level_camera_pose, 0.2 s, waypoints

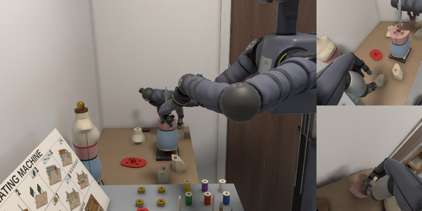R 15 584 1700, 2 96 26, 81 -17 56, 1, tips 15 34 124, 17 56 125, 6 44 66, -10 40 58, -21 39 53. L 50 418 1110, 15 97 20, 81 0 -59, 10, tips 14 -29 124, 15 -66 126, 6 -44 74, -10 -40 66, -21 -39 60. Base. Camera 680, -1 29 96, 100 3 0
R504646675502596526581483556001t500500500i500500500m500500500r500500500l500500500 L512605528515597520581500441010t500500500i500500500m500500500r500500500l500500500 B500500500

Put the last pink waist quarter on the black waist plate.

R504642673498596527573483566000t501509497i501492497m500500497r500501499l500501499 L513604528515597521581500441010l499500499
